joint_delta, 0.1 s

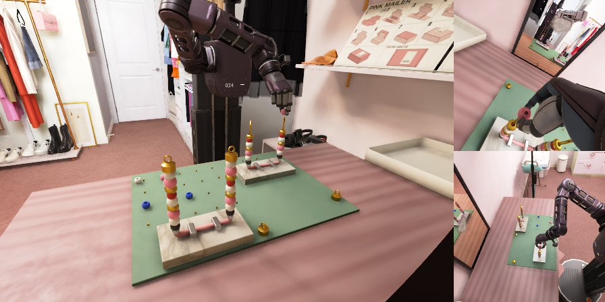R joints 119 26 -115 123 65 -68 119, 468 -3 214, 4 20 -98, 98 -18 0, 11, tips 13 21 104, 13 52 105, 6 38 53, -9 36 47, -18 35 42. Torso joints 659. Base. Camera 992 -435 370, -83 38 -41, 41 91 1

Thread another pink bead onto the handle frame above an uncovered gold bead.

R485496494498481501509489t501509497i501491497m500499501r500500500l500500500 B500500500
